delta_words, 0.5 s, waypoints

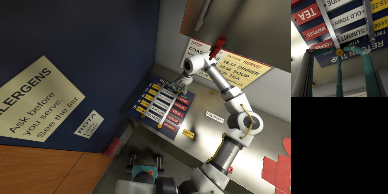R 245 768 435, 0 100 0, -13 0 99, 33, tips 0 -23 200, 20 12 200, -20 11 199. Base. Camera 818, 0 89 45, 100 0 0

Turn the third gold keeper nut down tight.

R right 0 tipaway 0 close 26t500513497i484491496m514492496
